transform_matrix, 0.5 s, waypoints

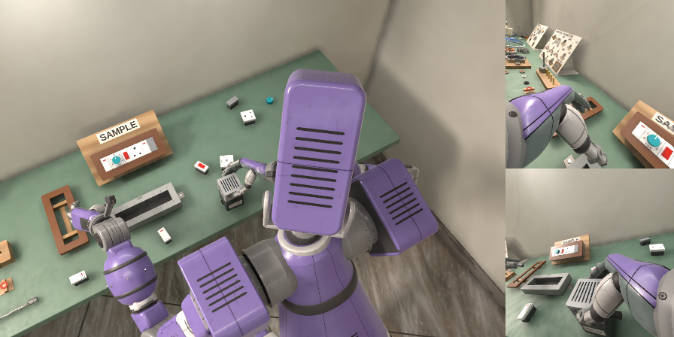R 437 -3 100, 3 78 -63, 100 -4 0, 56, tips 15 11 125, 21 82 125, 4 83 125, -12 83 121. L 561 380 130, 67 -31 -67, -42 -91 1, 87, tips 15 5 125, 21 -98 126, 4 -98 126, -13 -99 122. Base. Camera -155 229 1210, 47 -24 -85, -49 -87 -2
right matrix: 0.024 0.999 0.034 0.437 0.625 -0.041 0.780 -0.003 0.780 0.002 -0.625 0.100; gripper: 0.056; thumb: 0.015 0.011 0.125; index: 0.021 0.082 0.125; middle: 0.004 0.083 0.125; ring: -0.012 0.083 0.121
left matrix: 0.611 -0.418 0.672 0.561 -0.277 -0.908 -0.314 0.380 0.741 0.006 -0.671 0.130; gripper: 0.087; thumb: 0.015 0.005 0.125; index: 0.021 -0.098 0.126; middle: 0.004 -0.098 0.126; ring: -0.013 -0.099 0.122
base: 0.000 0.000 0.000

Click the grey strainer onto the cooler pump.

right matrix: 0.025 0.999 0.035 0.437 0.625 -0.043 0.780 -0.003 0.780 0.002 -0.625 0.091; gripper: 0.042; thumb: 0.017 0.046 0.117; index: 0.020 0.061 0.122; middle: 0.005 0.073 0.124; ring: -0.012 0.079 0.121
left thumb: 0.015 0.004 0.125; ring: -0.013 -0.098 0.122
